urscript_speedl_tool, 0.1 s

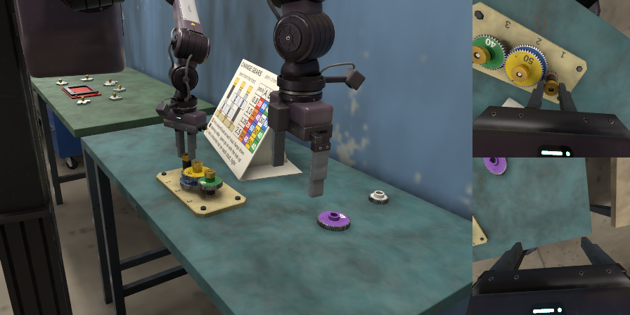R 94 272 606, 0 100 0, 38 0 -93, 110. L -133 418 1053, 0 100 0, -82 0 58, 26. Base. Camera 1362, 0 38 93, 100 0 0

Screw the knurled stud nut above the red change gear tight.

speedl(in_tool([0.000, 0.000, 0.000, 0.00, 0.00, 0.00]), a=5) # right
rq_move(0) # right
speedl(in_tool([0.000, 0.000, 0.000, 0.00, 0.00, 2.19]), a=5) # left
rq_move(254) # left
set_base([0.000, 0.000, 0.00])
